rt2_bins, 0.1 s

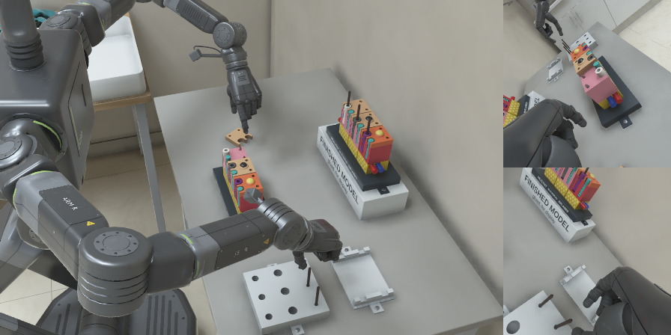R 547 -262 124, 0 1 -100, 85 53 1, 17, tips 15 25 124, 15 69 126, 6 44 74, -10 40 66, -21 39 59. L 427 229 111, 0 0 -100, -27 96 -1, 54, tips 15 0 124, 15 -93 125, 6 -44 74, -10 -40 66, -22 -39 59. Base. Camera 381 -965 1037, 5 73 -68, 100 -7 -1

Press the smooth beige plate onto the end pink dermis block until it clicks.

0 128 128 128 128 128 128 211 128 128 128 128 128 128 128 128 128 128 128 128 128 128 128 128 137 118 128 128 147 112 128 128 128 128 128 128 128 128 128 128 128 128 128 128 128 128 128 128
